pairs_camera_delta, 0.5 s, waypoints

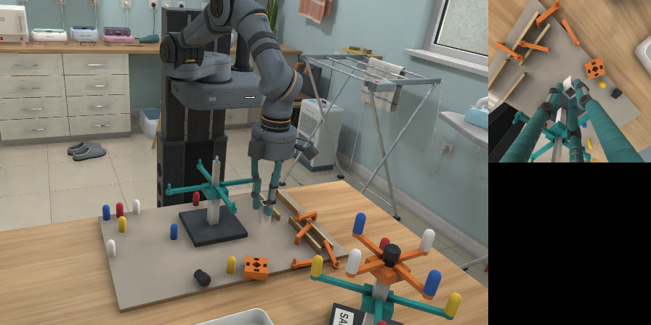R 51 102 978, -8 90 42, 35 42 -84, 28. Base. Camera 1467, 9 -90 -43

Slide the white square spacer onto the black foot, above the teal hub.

position x=-77 y=-120 z=-34 rotation rx=+0.4 ry=-2.2 rz=-0.7 grip=-6 | base forward=+0 left=+0 turn_left=+0.0
